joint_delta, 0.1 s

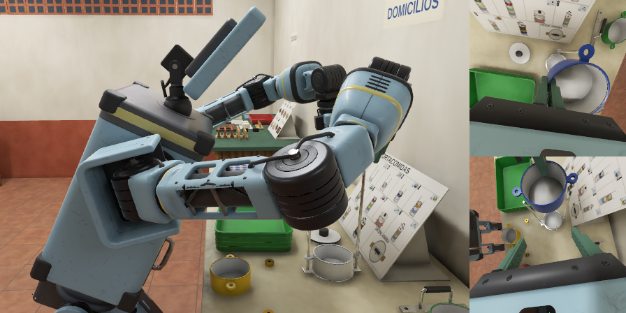R joints 130 42 -75 90 120 -88 -34, 514 -140 368, 0 53 -85, 100 0 0, 90. L joints 140 17 -91 82 105 -94 59, 534 45 325, 14 -2 -99, -14 -99 0, 4. Torso joints 410. Base. Camera 189 -928 580, 7 97 -25, 100 -7 0

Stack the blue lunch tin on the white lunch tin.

L492492499501493509508496 B500500500
